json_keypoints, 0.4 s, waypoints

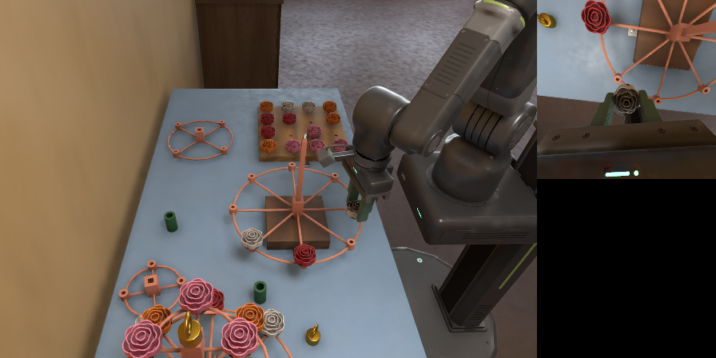R 358 137 159, 0 -1 -100, 22 -98 1, 39. Base. Camera 571 662 727, -4 -73 -68, -100 4 2
{"arm": {"points": [358.1, 138.4, 278.6, 351.5, 166.0, 158.4, 364.4, 108.9, 158.9]}, "base": [0.0, 0.0, 0.000]}

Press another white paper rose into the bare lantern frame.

{"arm": {"points": [359.3, 158.1, 270.2, 352.4, 186.8, 150.3, 365.3, 130.0, 150.2]}, "base": [-0.1, -0.2, 0.000]}
